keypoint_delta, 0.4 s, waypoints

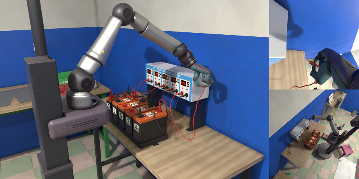R 353 361 1079, 4 96 -28, 99 -9 -14, 0, tips 17 37 105, 19 56 107, 7 45 63, -10 43 56, -22 42 51. Base. Camera 1502, -1 32 95, 100 2 0

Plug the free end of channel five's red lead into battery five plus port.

R408411666554464429553462447t504521487i505479485m500500500r500500500l501499501 B500500500
